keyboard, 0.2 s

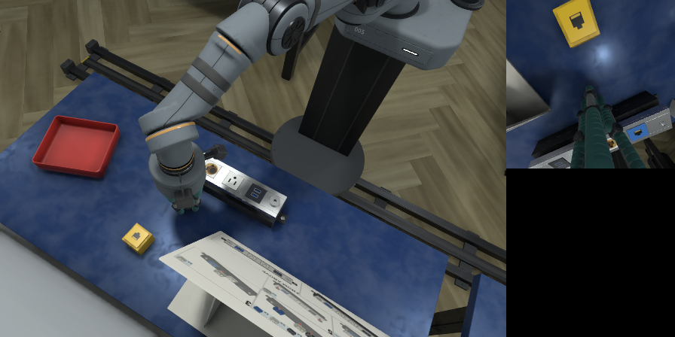R -95 733 307, 0 100 0, -97 0 25, 23. Camera 751, 7 87 48, 100 -8 0

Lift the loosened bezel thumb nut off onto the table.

> z14
